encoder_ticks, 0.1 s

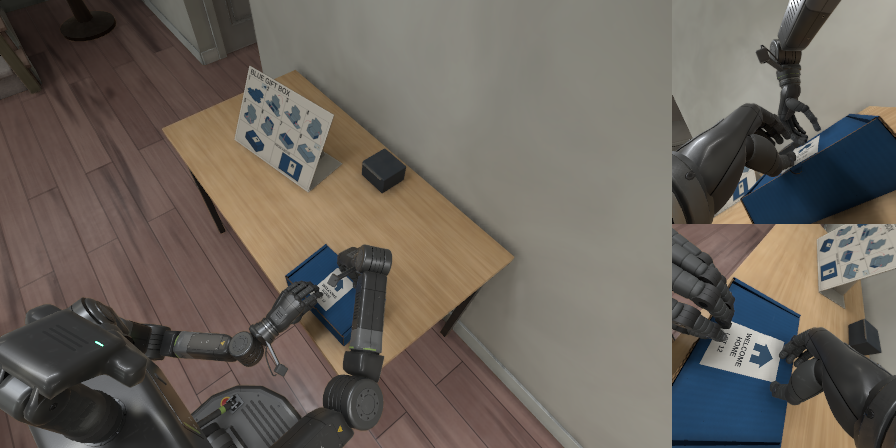R joints 71 4 -52 55 67 -80 -37, 583 23 96, -3 -14 -99, 25 96 -14, 40, tips 15 19 124, 21 75 126, 4 74 126, -13 74 122, -27 77 109. L joints 8 14 -48 116 -72 -52 71, 466 42 109, 87 1 -50, -50 4 -87, 21, tips 15 -29 124, 21 -65 125, 4 -65 125, -12 -65 121, -27 -67 110. Torso joints 264. Base. Camera 224 -311 1091, 38 41 -83, 72 -69 -1
2859,2089,1454,2669,2811,1141,1633,40,15,19,124,21,75,126,4,74,126,-13,74,122,-27,77,109,2137,2212,1497,3372,1233,1460,2852,21,15,-29,124,21,-65,125,4,-65,125,-12,-65,121,-27,-67,110,264,0,0,2048

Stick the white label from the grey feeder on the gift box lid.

2859,2092,1450,2675,2805,1136,1641,41,15,19,124,20,76,126,4,75,126,-13,74,122,-28,76,109,2135,2221,1498,3385,1259,1464,2834,21,15,-29,124,21,-64,125,4,-65,125,-12,-65,121,-27,-68,110,264,0,0,2048
